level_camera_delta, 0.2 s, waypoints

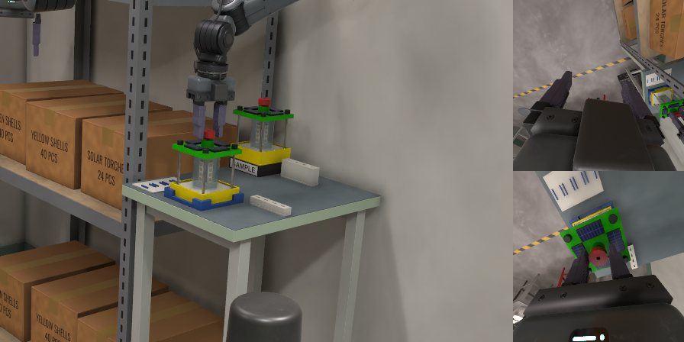R -76 403 1842, 0 100 0, 84 0 54, 38. L -532 267 1931, 0 100 0, 97 0 24, 94. Base. Camera 1339, 2 25 97, 100 -8 0

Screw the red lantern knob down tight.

R500500499500500500477 L500500500 B500500500
